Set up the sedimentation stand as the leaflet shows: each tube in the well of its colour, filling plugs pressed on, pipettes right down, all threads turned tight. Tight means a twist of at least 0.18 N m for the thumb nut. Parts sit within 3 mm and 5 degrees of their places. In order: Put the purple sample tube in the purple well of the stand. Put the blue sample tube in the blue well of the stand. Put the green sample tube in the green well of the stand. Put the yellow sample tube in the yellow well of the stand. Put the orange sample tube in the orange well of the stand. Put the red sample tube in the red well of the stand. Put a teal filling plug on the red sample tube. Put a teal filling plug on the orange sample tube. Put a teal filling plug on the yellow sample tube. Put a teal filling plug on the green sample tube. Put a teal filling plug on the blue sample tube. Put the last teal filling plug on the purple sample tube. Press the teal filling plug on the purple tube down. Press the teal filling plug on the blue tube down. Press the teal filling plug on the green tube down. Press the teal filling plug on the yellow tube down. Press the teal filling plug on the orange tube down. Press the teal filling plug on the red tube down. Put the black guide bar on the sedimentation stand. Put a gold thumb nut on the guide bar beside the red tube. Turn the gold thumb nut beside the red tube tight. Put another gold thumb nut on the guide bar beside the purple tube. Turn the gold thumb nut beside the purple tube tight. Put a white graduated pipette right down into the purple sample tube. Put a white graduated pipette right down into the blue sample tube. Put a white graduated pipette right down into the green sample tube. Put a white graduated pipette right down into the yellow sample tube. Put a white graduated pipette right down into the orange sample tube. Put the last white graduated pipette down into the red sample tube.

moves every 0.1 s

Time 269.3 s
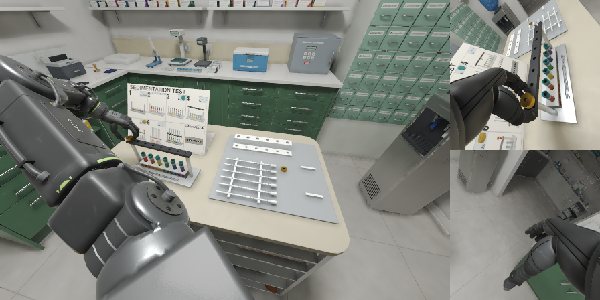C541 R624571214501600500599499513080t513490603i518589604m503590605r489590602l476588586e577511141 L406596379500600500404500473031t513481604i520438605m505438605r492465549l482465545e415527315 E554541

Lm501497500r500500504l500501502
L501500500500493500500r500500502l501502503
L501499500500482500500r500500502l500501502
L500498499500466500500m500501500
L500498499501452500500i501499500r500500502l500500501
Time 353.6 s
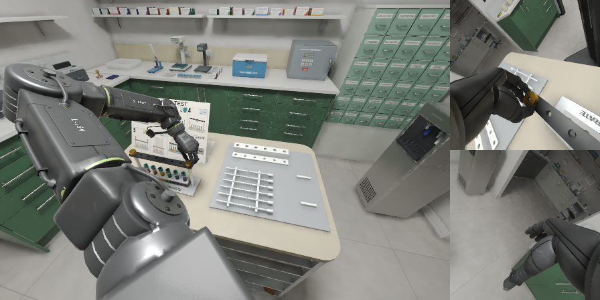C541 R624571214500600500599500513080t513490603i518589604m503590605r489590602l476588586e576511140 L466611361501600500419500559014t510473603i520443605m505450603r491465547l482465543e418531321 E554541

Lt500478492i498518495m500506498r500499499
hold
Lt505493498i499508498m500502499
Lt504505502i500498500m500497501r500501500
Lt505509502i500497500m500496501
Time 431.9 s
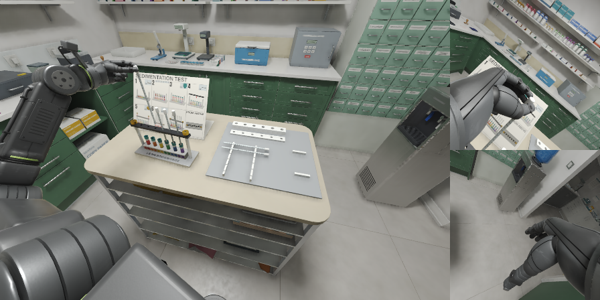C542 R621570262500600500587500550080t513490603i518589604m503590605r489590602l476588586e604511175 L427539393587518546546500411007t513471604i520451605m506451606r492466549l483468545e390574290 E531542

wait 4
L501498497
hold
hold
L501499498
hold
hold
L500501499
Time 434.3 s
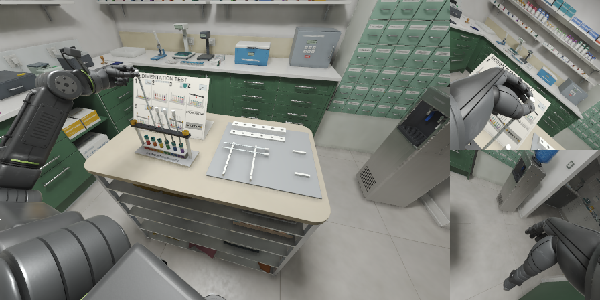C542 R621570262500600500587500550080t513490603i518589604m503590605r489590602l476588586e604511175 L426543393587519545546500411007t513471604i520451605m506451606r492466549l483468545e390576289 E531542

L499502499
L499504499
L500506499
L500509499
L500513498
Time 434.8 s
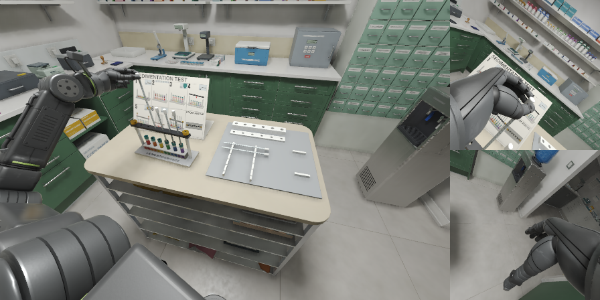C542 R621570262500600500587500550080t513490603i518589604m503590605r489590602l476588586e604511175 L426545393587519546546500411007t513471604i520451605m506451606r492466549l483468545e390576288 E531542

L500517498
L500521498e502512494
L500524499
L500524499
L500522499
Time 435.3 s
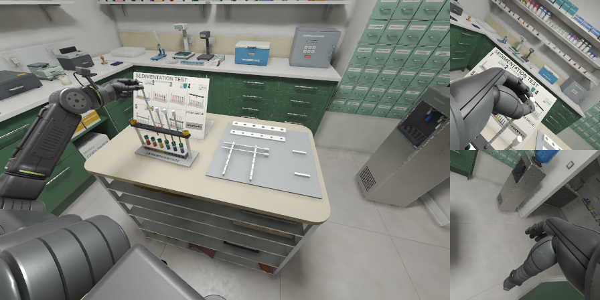C542 R621571262500600500587500550080t513490603i518589604m503590605r489590602l476588586e604511175 L426554393587519546546500411007t513471604i520451605m506451606r492466549l483468545e391580286 E531542

L500520498
L500518498
L500521498
L500524499e503511494
L500528499e504513494
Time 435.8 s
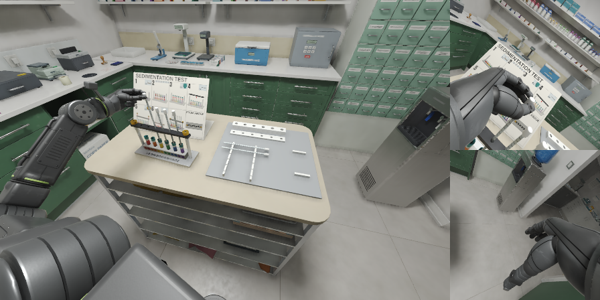C542 R621571262500600500587500550080t513490603i518589604m503590605r489590602l476588586e604511175 L426563393587519546546500411007t513471604i520451605m506451606r492466549l483468545e391584283 E531542

L500530499e504514494
L500529499e504513494
L500525498
L500518498
L500513498
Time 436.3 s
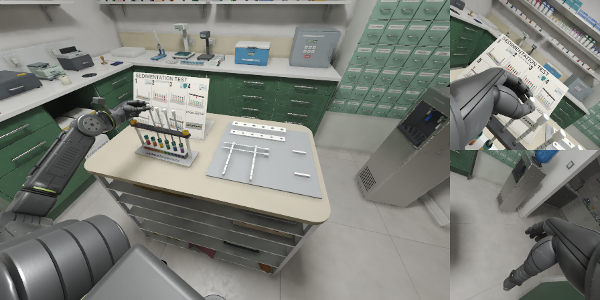C542 R621570262500600500587500550080t513490603i518589604m503590605r489590602l476588586e604511175 L426574393587519546546500411007t513471604i520451605m506451606r492466549l483468545e393588281 E531542

L500507499500500501500
hold
hold
L500500499
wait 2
Lt500495499i500502499m500503499
Lt499500500i500501500m500501500
Lt500501500i500499500m500499500
Lt500501500i500498500m500498500
Lt500502500i500497500m500497500
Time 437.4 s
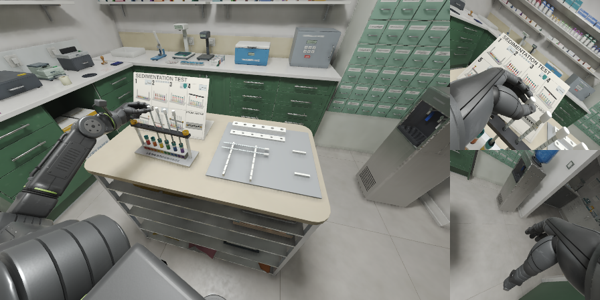C542 R621570262500600500587500550080t513490603i518589604m503590605r489590602l476588586e604511175 L426575393587520546546500411011t513473605i521449605m506449606r492466549l483468545e393589281 E531542

Lt500503500i500497500m500497500
Lt500505499i500496500m500495499r500500502l500500501
Lr500502502l500500503
Lt499502500r500500505l500500502
Li499499500
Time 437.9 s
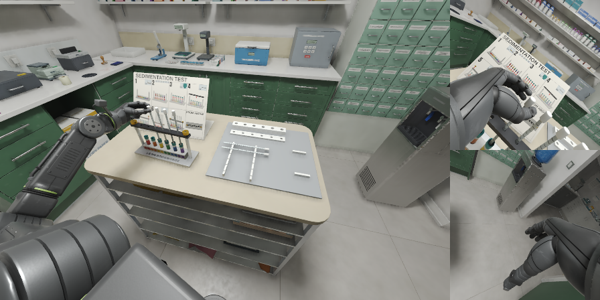C542 R621570262500600500587500550080t513490603i518589604m503590605r489590602l476588586e604511175 L426575393587520546546500411021t513477604i521445605m506444605r492467552l482468547e393589281 E531542

L497497497m499500500l500500501
L493493495r500500502
L488486492l500500501
L485476491l500500501
L497470490499502503500
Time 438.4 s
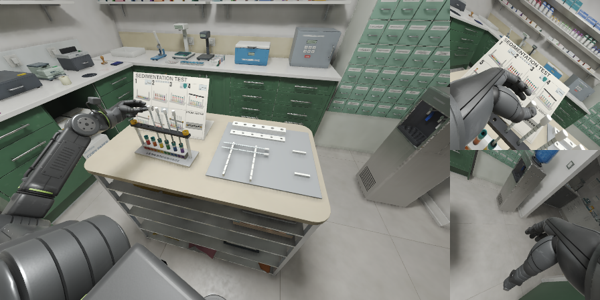C542 R621570262500600500587500550080t513490603i518589604m503590605r489590602l476588586e604511175 L423571391587520546546500411021t513477605i520444605m505444605r492466555l482468549e392588280 E531542

L521471490497504508500l500500501e493482506
L546476490496507513500e493476511
L563485490495508517500l500499501e494472517
L571491490495509520500e496469522
L574496490495510521500e498466526
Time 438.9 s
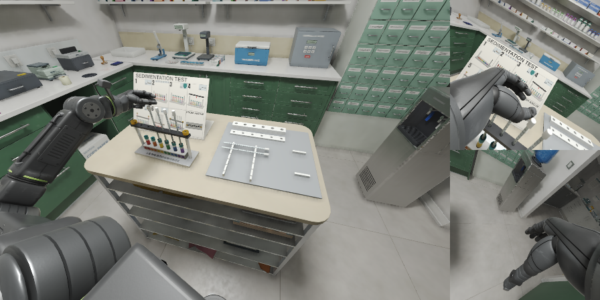C542 R621570262500600500587500550080t513490603i518589604m503590605r489590602l476588586e604511175 L439564388585537537539502408021t512477605i520444605m505444605r492466555l482467550e389579284 E531542

L574498489495510522500e502462532
L574499489496510522500e506459536
L573503489496510523500
L571507490497510523500
L568514492498510524500
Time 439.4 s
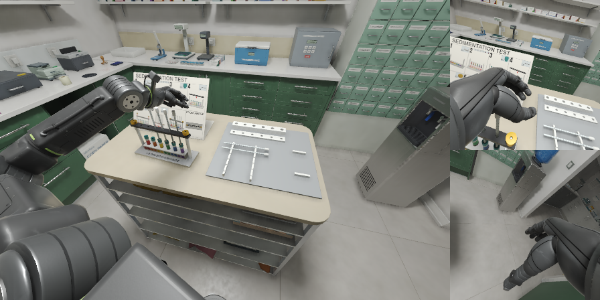C542 R621571262501600500587499550080t513490603i518589604m503590605r489590602l476588586e604511175 L468565384574564523525506403021t512477605i520444605m505444605r492466555l482467550e392562298 E531542

L566520494499510524500
L566527496499510524500
L566531498500509524500
L567534500501509523500e556464548
L567536501502509523500
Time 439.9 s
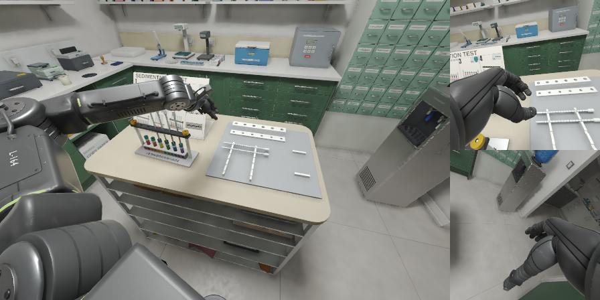C542 R621571262501600500587499550080t513490603i518589604m503590605r489590602l476588586e604511175 L494576383551585514509511401021t512477605i520444605m505444605r492466555l482467550e407543316 E532542

L567538501502509523500
L566539501503509523500
L566539501504508523500
L566539501505508523500e588493528
L566539501506508522500e591498521
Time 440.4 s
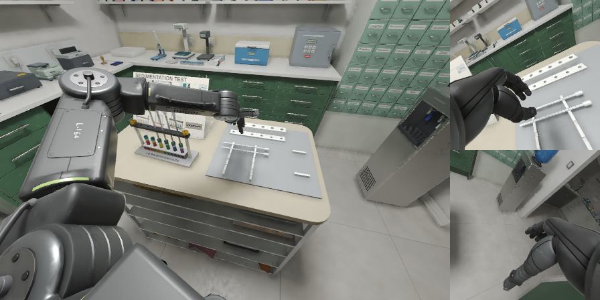C542 R620570262501600500587499550080t513490603i518589604m503590605r489590602l476588586e604511175 L519593383523597513493515401021t512477605i520444605m505444605r492466555l482467550e437536332 E531542

L566539501507507522500e593504513
L563539501507507521500e591512506
L558540500507506519500e584519499
L547540500506505515500
L533539500505504511500e550533496
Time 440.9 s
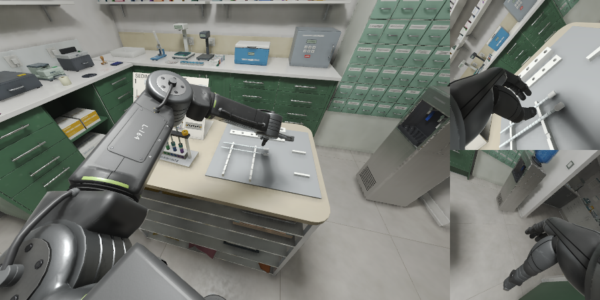C542 R620571262500600500587500550080t513490603i518589604m503590605r489590602l476588586e603511175 L543609384496598519479518404021t512477605i520444605m505444605r492466555l482467550e471540335 E531542

L519533500e530533498
L508526500
L502518501
L499509501501500500500
L498504500
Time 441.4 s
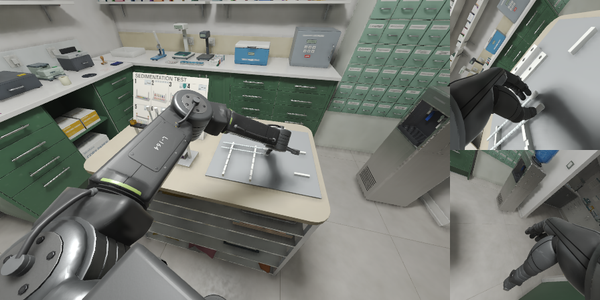C542 R620571262500600500587500550080t513490603i518589604m503590605r489590602l476588586e603511175 L548619384491597522476520405021t512477605i520444605m505444605r492466555l482467550e479549334 E531542

hold
hold
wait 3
L498499501
L497499501
hold
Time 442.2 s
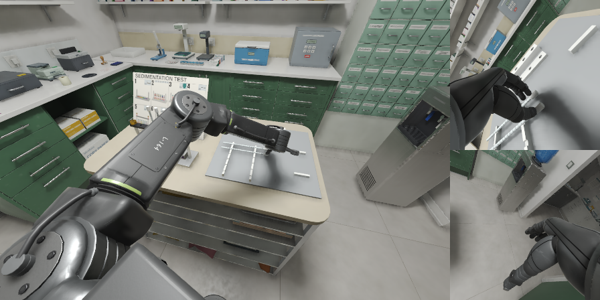C542 R620571262500600500587500550080t513490603i518589604m503590605r489590602l476588586e603511175 L548620385491597523476520405021t512477605i520444605m505444605r492466555l482467550e478550334 E531542

L498500500
hold
hold
L499503499
L499507497
L499512497
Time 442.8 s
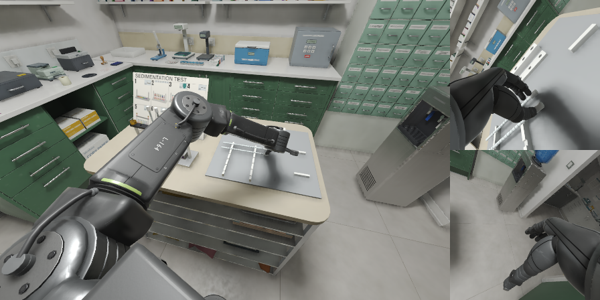C542 R620571262500600500587500550080t513490603i518589604m503590605r489590602l476588586e603511175 L547621385491597523476520405021t512477605i520444605m505444605r492466555l482467550e478550334 E531542

L499515497
L499514498
L499511499
L499507499
hold
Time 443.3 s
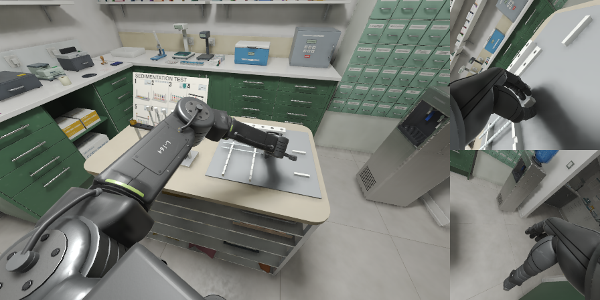C542 R620571262500600500587500550080t513490603i518589604m503590605r489590602l476588586e603511175 L547626384491597523476520405021t512477605i520444605m505444605r492466555l482467550e479554334 E531542

hold
hold
Lt500497500i500501501m500502501
Lt500494500i500503501m500504501
Li500504500m500505500
Lt500495500i500507500m500506500
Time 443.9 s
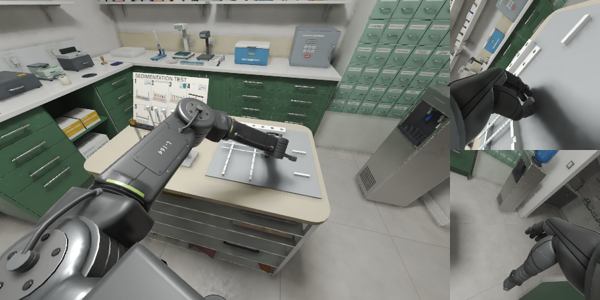C542 R620571262500600500587500550080t513490603i518589604m503590605r489590602l476588586e603511175 L548626384491597523476520405013t513473605i520446606m505447606r492466555l482467550e479554334 E531542

Lt500499499i500503499m500502499
Lt500495498i500503499m500503498r500500499l500500499
Lt501490497i499504499m500504498r500500497l501500498
Lt501490497i499503499
Li499504499l501500498
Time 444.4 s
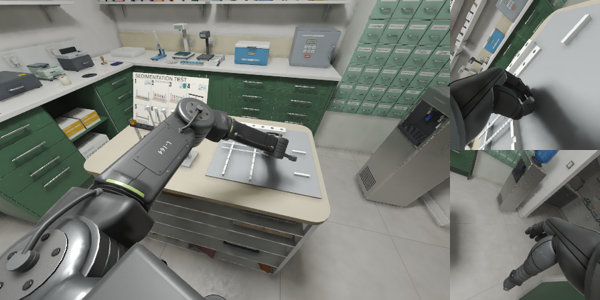C542 R620571262500600500587500550080t513490603i518589604m503590605r489590602l476588586e603511175 L548626384491597523476520405008t513470604i520450605m505450605r492466553l482467548e479554334 E531542

Lm500505498r500500498l500500498
Lr500500498l500500498
Lr500500498l500500498
hold
Lr500500498l500499498
hold
Lr500500498l501501500
Ll501501500
hold
Ll501501501
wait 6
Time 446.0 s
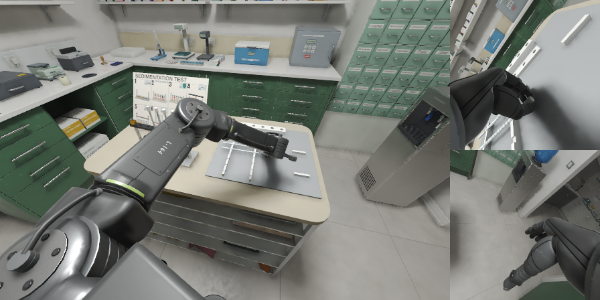C542 R620571262500600500587500550080t513490603i518589604m503590605r489590602l476588586e603511175 L548626384491597523476520405008t513470604i519450605m505450605r492467549l483468545e479554334 E531542

L499492499
L498483499
L497470500500500499500e493481501
L494461500500499498500
L485450502500498495500
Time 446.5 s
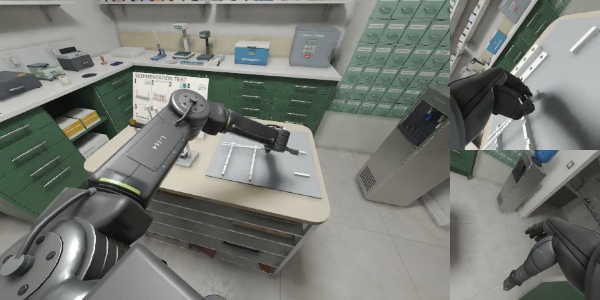C542 R620570262500600500587500550080t513490603i518589604m503590605r489590602l476588586e603511175 L547617384492597523476521405008t513470604i519450605m505450605r492467549l483468545e477549334 E531542

L475443503500498492500
L464441505500497488500e446469503
L455442507500496485500e436473500
L449444507501496483500e430477496
L447445507501496482500
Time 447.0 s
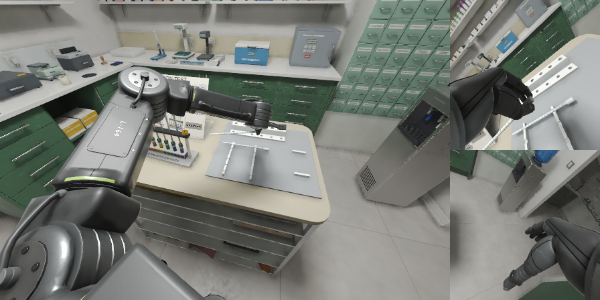C542 R620570262500600500587500550080t513490603i518589604m503590605r489590602l476588586e603511175 L532594387509597524485525404008t513470604i519450605m505450605r492467549l483468545e456538335 E531542

L447445507501496481500
L447446507502496482500
L447446507503496482500
L447446508503496482500e438502477
L446446508504497482500e443505475
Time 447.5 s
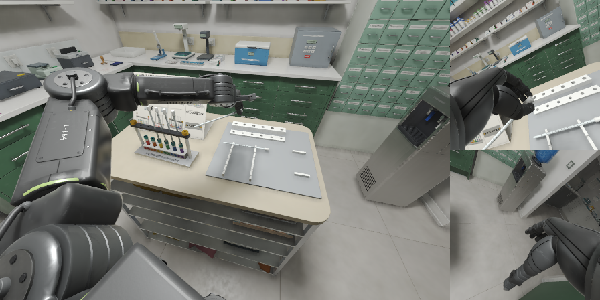C542 R620570262500600500587500550080t513490603i518589604m503590605r489590602l476588586e604511175 L513573390531591528497531405008t513470604i519450605m505450605r492467549l483468545e429536329 E531542

L447446507504497482500
L447447507505497482500
L447448507505497483500
L445449507505497482500
L444451507505498482500
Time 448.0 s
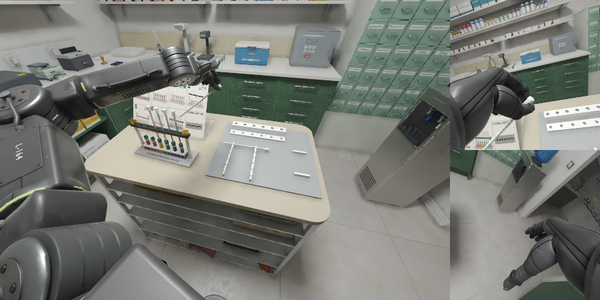C542 R620570262500600500587500550080t513490603i518589604m503590605r489590602l476588586e604511175 L492552394551579535509536407008t513470604i519450605m505450605r492467549l483468545e410541318 E531542

L441455507504498481500
L438459508504498480500
L434467507503497479500
L430476506501497478500
L427485503500496478500
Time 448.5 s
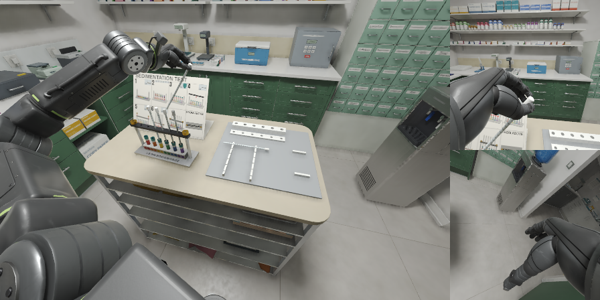C542 R621570262500600500587500550080t513490603i518589604m503590605r489590602l476588586e604511175 L467537397570560539522535409008t513470604i519450605m505450605r492467549l483468545e398550307 E531542

L425492500499496477500
L425496497499496477500e482533469
L425499496499496477500e485532471
L426501495499495477500e489532474
L427503495499495477500e492529477
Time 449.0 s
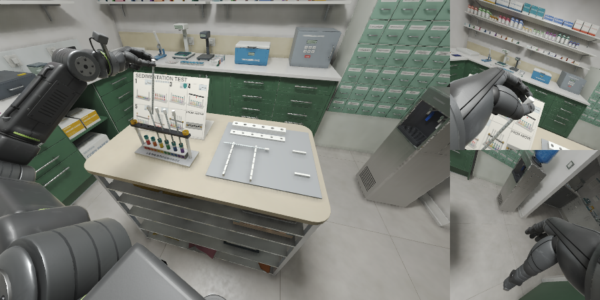C542 R621570262500600500587500550080t513490603i518589604m503590605r489590602l476588586e604511175 L438535397583537543536524410008t513470604i519450605m505450605r492467549l483468545e390562296 E531542

L432505495498494478500e494525479
L440506495496495479500e497521485
L457507496493496483500
L473508497491497487500
L487507498491498491500
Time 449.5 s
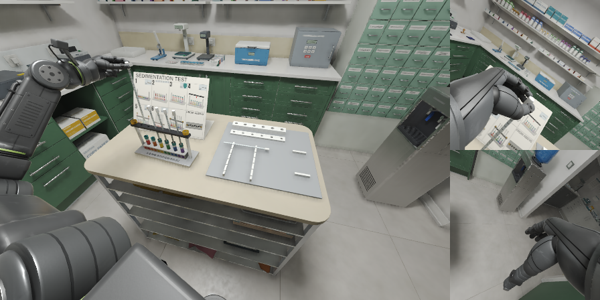C542 R621570262500600500587500550080t513490603i518589604m503590605r489590602l476588586e604510175 L419538396587519546546506411008t513470604i519450605m505450605r492467549l483468545e389569290 E531542

L495506498493499494500
hold
L500501498
hold
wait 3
L501499498
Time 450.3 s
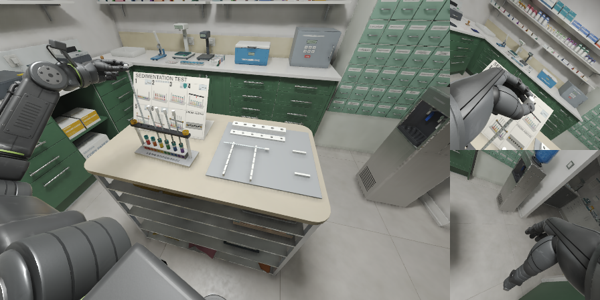C542 R621570262500600500587500550080t513490603i518589604m503590605r489590602l476588586e604510175 L418539396587518545546500411008t513470604i519450605m505450605r492467549l483468545e389569289 E531542

L502499497
hold
hold
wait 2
L500501499501500500500
L500503499502500499500
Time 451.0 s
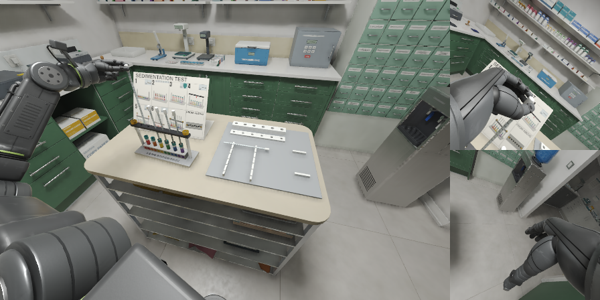C542 R621570262500600500587500550080t513490603i518589604m503590605r489590602l476588586e604510175 L418539395587518545546500411008t513470604i519450605m505450605r492467549l483468545e389570289 E531542

L500506499504500499500
L499508498504500498500
L499507498
L499505498502500499500
hold
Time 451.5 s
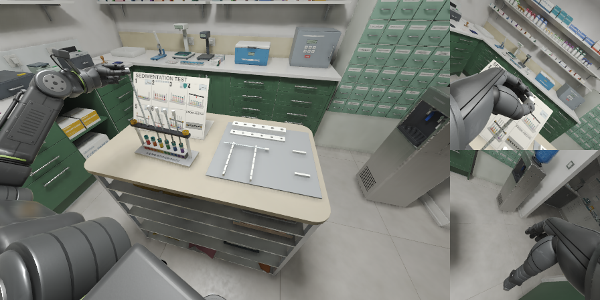C542 R621570262500600500587500550080t513490603i518589604m503590605r489590602l476588586e604510175 L418542395588514546546503411008t513470604i519450605m505450605r492467549l483468545e389572288 E531542

L501501499
hold
hold
L500499498
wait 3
L500500499
L500501499
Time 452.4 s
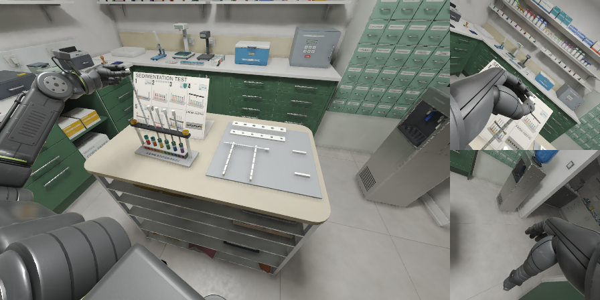C542 R621570262500600500587500550080t513490603i518589604m503590605r489590602l476588586e604510175 L418543395588514546546504411008t513470604i519450605m505450605r492467549l483468545e389572287 E531542

L500502499
L500504499
L500506498
L500509498
L500513498
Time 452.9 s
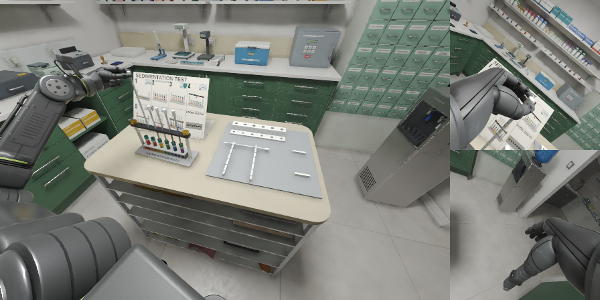C542 R621570262500600500587500550080t513490603i518589604m503590605r489590602l476588586e604510175 L418545396588514546546504411008t513470604i519450605m505450605r492467549l483468545e389573287 E531542

L500517498
L500521499
L500523499
L500523499
L500522498e502511495
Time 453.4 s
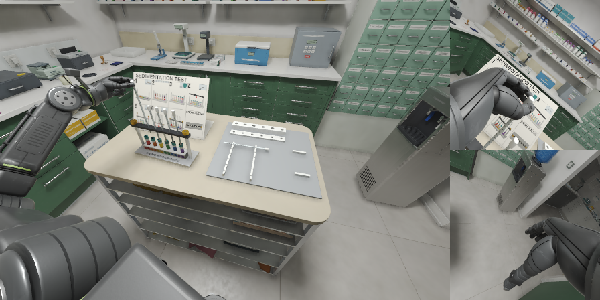C542 R621570262500600500587500550080t513490603i518589604m503590605r489590602l476588586e604510175 L418553396588514546546504411008t513470604i519450605m505450605r492467549l483468545e389576285 E531542

L500519498e503512496
L500519498
L500521498
L500524499
L500528499
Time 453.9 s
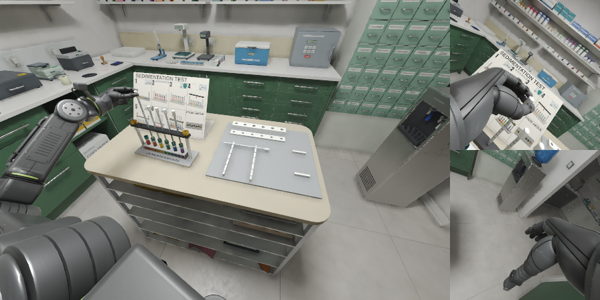C542 R621570262500600500587500550080t513490603i518589604m503590605r489590602l476588586e604510175 L418562396588514546546504411008t513470604i519450605m505450605r492467549l483468545e390581283 E531542

L500530499
L500529498
L500525498
L500519498
L500512499
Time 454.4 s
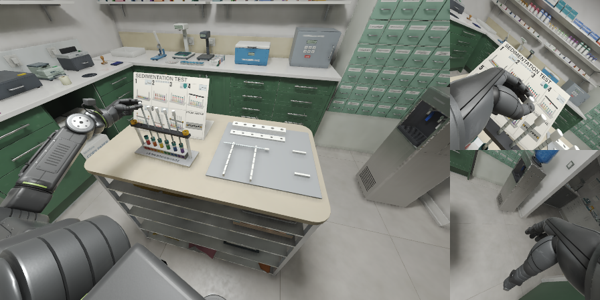C542 R621570262500600500587500550080t513490603i518589604m503590605r489590602l476588586e604510175 L418573395588514546546504411008t513470604i519450605m505450605r492467549l483468545e392586282 E531542

L500507499
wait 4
Lt500494498i500503499m500503499l499500500
Lt500498500i500501500m500501500l499500500
Lt500501500i500499500m500499500l501500500
Lt500501500i500499500m500499500l501500500
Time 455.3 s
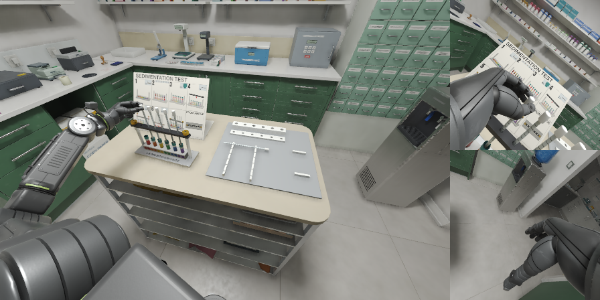C542 R621570262500600500587500550080t513490603i518589604m503590605r489590602l476588586e604510175 L418575396588514546546504411011t514472604i520448606m506449605r492467548l483468545e392587282 E531542

Lt500502500i500498500m500498500
Lt500502500i500497500m500497500
Lt500504500i499496500m500496500
Li500497500r500500502l500500502
Lt499503500r499499504l500500503
Lt499502500r499500504l500500502
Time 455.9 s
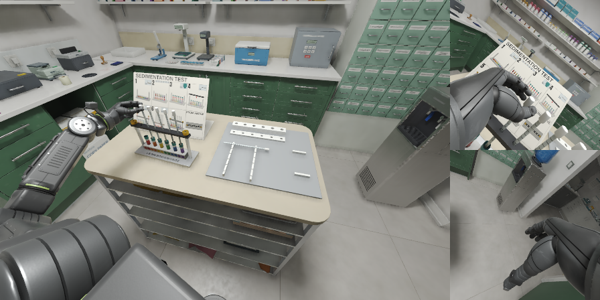C542 R621570262500600500587500550080t513490603i518589604m503590605r489590602l476588586e604510175 L418575396588514546546504411019t513476604i520444606m506444605r492466551l483468547e392587282 E531542

L499498498r500501503l500500501
L495495496r500500502l500500501
L490491493t500501500r500500502
L486481491
L489473490500500501500l500499501
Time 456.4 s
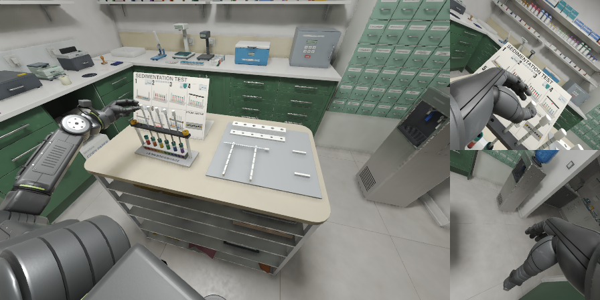C542 R621570262500600500587500550080t513490603i518589604m503590605r489590602l476588586e604510175 L415572394588514546546503411021t513477604i520444606m506444605r492467554l482468549e391586281 E531542

L508469490499502505500r500499501e492483498
L532472490497504510500e490475500
L554480489495507515500l500500501e490471503
L566488488494508518500e491468507
L572493487494509519500e494469512
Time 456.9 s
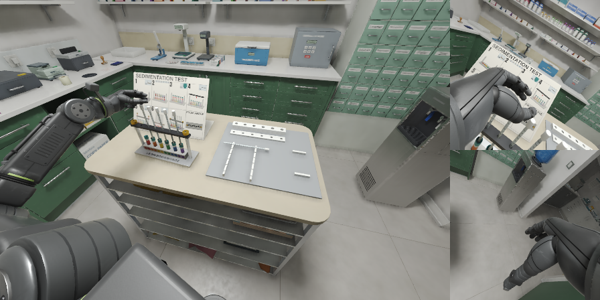C542 R621571262500600500587500550080t513490603i518589604m503590605r489590602l476588586e604510176 L430564390587531539539506408021t513478604i520444606m506444605r492466555l482468550e388577281 E531542

L574496487494509520500e498470519
L574497487495509520500e502471525
L574498487496508521500e507472532
L574500487496508521500
L574502488497508522500
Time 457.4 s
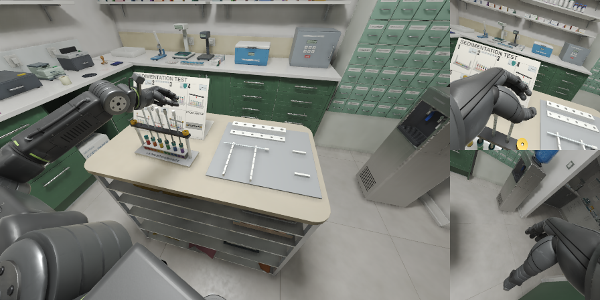C542 R621570262501600500587499550080t513490603i518589604m503590605r489590602l476588586e604510175 L460564385578557527526509404021t513478604i520444606m506444605r492466555l482468550e389565291 E531542

L572508489497509523500
L571513492498509523500
L569520496498509523500
L568526500499509523500
L567531504500508523500
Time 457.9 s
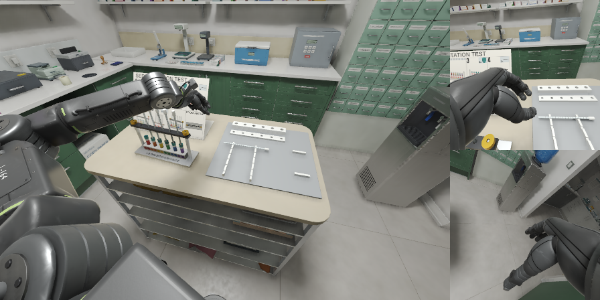C542 R621570262501600500587499550080t513490603i518589604m503590605r489590602l476588586e604510175 L487572383558580516511512401021t513478604i520444606m506444605r492466555l482468550e399551309 E531542

L566534506501508523500e557467549
L566535508502507522500e564469546
L565535509502507522500
L564536509503507522500
L564537509503507522500
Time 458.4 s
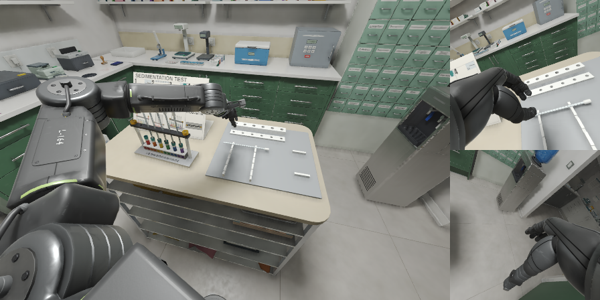C542 R620570262501600500587499550080t513490603i518589604m503590605r489590602l476588586e604510175 L512587387532594513497515401021t513478604i520444606m506444605r492466555l482468550e424539328 E531542

L564538509504507522500
L564538509505507521500e589499520
L564538509506506521500
L564538509506506520500
L560538508506506519500
